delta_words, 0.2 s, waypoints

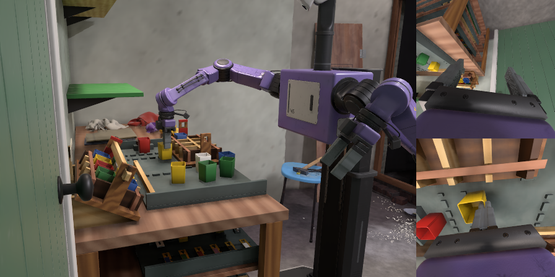R -178 386 1519, -1 100 3, 43 3 -90, 2. L 310 260 837, -57 82 5, -8 0 -100, 94. Base. Camera 470, 0 23 97, 100 -1 0

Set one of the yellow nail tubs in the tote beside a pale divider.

R right 4 up 48 away 5 tipaway 0 close 2 L right 0 B500500500
